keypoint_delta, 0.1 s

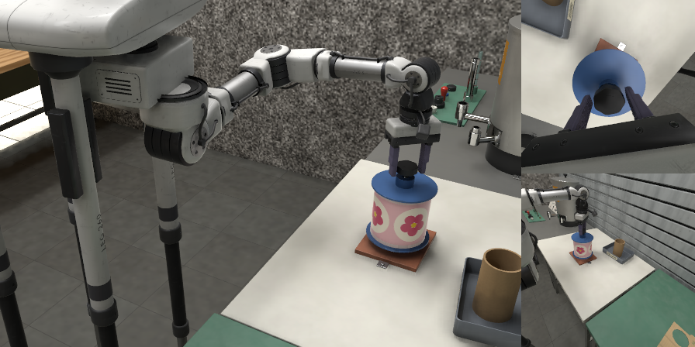R 336 656 1194, 0 100 0, -98 0 -20, 60. Base. Camera 867, 0 49 87, 100 0 0

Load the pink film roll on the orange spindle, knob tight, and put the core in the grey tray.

R500500500480501538520500461 B500500500
